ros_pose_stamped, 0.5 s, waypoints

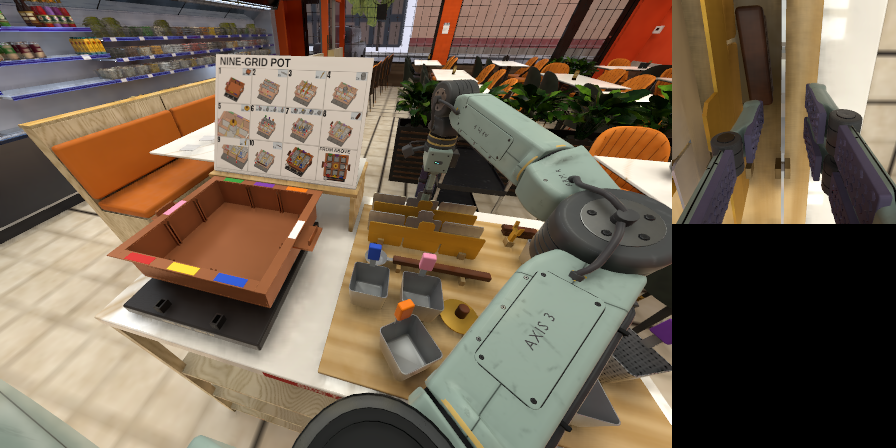R 821 -10 988, 0 0 -100, 99 12 0, 30. Base. Camera 235 31 1342, 71 27 -65, 36 -93 0
pose: {position: {x: 0.8205, y: -0.0099, z: 0.9880}, orientation: {x: 0.663, y: 0.749, z: 0.000, w: 0.000}}
gripper: {position: 0.0302}
base: {forward: 0.0000, left: 0.0000, turn_left: 0.000}

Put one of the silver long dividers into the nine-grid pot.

pose: {position: {x: 0.8206, y: -0.0101, z: 0.9814}, orientation: {x: 0.663, y: 0.748, z: 0.000, w: -0.001}}
